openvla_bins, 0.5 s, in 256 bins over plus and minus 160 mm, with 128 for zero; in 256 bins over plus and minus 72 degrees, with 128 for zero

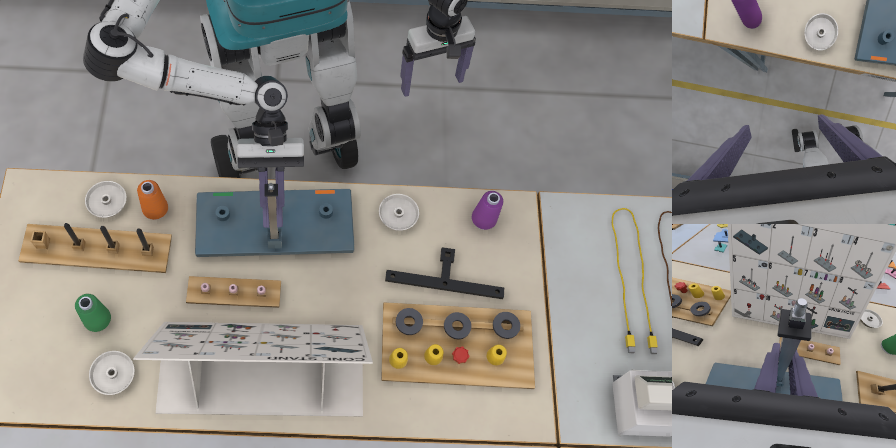R -128 -8 1658, 0 94 35, -100 2 -6, 15. L 212 -311 1789, -1 49 87, -95 26 -16, 116. Base. Camera 1677, 4 -42 -91

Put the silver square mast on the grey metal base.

128 129 131 128 128 128 81 128 128 128 128 128 128 231 128 128 128
